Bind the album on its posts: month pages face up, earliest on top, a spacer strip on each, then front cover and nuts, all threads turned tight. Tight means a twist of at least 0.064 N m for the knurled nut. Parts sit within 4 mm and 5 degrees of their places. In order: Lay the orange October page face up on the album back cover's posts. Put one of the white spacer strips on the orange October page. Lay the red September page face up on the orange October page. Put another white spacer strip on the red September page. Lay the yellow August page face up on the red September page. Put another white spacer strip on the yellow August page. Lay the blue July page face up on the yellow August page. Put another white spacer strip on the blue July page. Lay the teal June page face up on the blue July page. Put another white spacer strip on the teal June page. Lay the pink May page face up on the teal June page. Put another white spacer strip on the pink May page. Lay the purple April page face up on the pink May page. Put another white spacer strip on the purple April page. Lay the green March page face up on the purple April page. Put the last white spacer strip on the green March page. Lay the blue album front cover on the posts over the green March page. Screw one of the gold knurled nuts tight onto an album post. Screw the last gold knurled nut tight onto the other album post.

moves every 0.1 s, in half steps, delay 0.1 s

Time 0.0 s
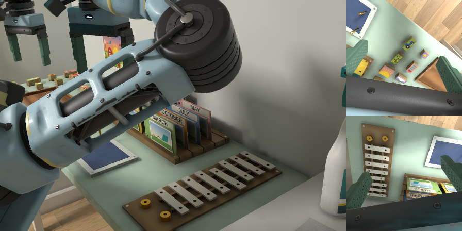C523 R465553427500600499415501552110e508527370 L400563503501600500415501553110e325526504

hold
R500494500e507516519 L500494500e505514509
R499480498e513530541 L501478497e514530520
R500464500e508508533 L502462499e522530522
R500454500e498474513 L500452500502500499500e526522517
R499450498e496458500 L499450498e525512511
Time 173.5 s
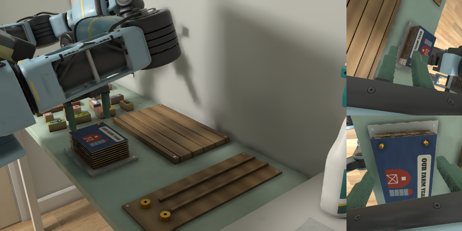C523 R441603482500600500568500573098e490536424 L470572514507577436438453437023e393552553

R543502420500454500500e539494421
R549502415500452500494
R551500414499450498500
R551502411497450499494
R551502411497450499500
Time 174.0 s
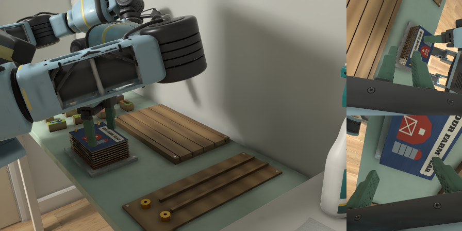C523 R453604460500600501529499596086e501536401 L471572514507577436438453437023e393552553

R550502412500450500494
R550502412500450500500e504508383
R550506412497450499494e495504384
R552512415499452498500
R549520419500456500494
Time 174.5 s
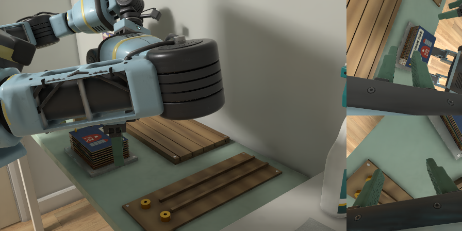C523 R467605436500600500482500598068e503538369 L471572513507577436438453437023e393552553

R548528425500456500500
R540532439497458499494e474518422
R532530453497464499500
R522522470499478498494
R514516480
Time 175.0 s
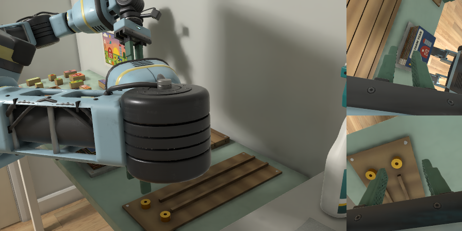C523 R478612417500600500445500584056e496545343 L471572513507577436438453437023e393552553

R507506491500500500494
hold
R501500502500500500494
hold
R500500500500500500496
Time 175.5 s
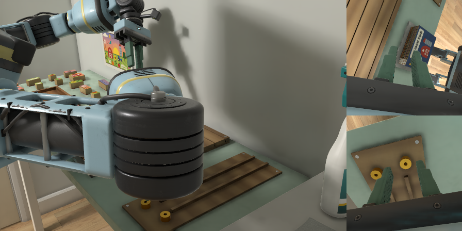C523 R480614415500600500443500582038e495546340 L470572514507577436438453437023e393552553

R501508502
R500518504
R500530504
R502536503
R501528502
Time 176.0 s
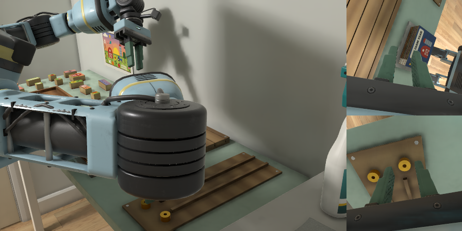C523 R480617416500600500443500582034e496548341 L471572514507577436438453437023e393552553

R500518500
R500508500
hold
hold
R500500500500500500496
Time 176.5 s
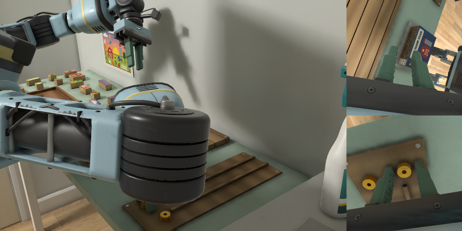C523 R480622416500600500443500582034e496549342 L471572514507577436438453437023e393552553

hold
R500500500500500500496
hold
R500500500500500500496
hold
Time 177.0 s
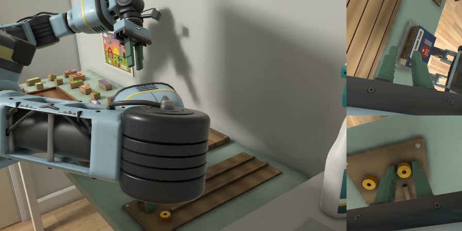C523 R480622416500600500443500582021e496549342 L471572514507577436438453437023e393552553

R500500500500500500496
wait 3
R500500500500500500496
hold
R500498500
R500492500
R500482500500494500500
R500472500500486500500
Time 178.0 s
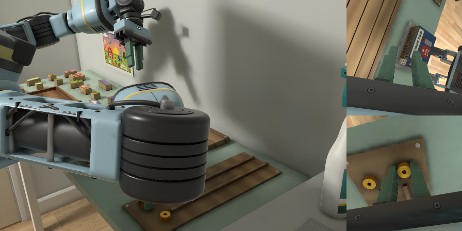C523 R480621416500600500443500582020e496549342 L471572514507577436438453437023e393552553

R493460509500480500500
R484448524499476498500e512472528
R473444540500472500500e522464552
R462446558500472500500
R457456568500472500500
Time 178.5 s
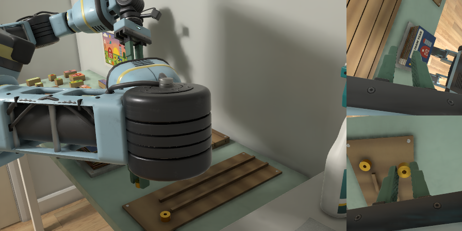C523 R477609421500600500427500569020e498543347 L471572513507577436438453437023e393552553

R456464575500470500500
R458476581500470500500e517476606
R462488584501470502500e509480604
R463496585501470502500e501490607
R464500587500470500500e496494605
